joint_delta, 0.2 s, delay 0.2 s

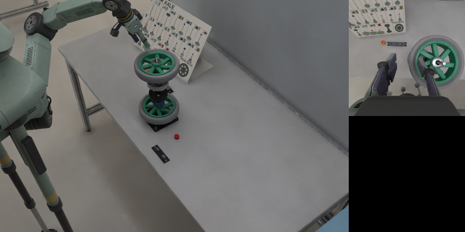R joints -45 108 57 104 81 100 132, 713 -100 377, 38 -12 -92, -29 -96 1, 51. Torso joints 607. Base. Camera -209 -959 1334, 53 40 -75, 60 -80 0

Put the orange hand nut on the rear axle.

R520486595378542504502500 B500500500
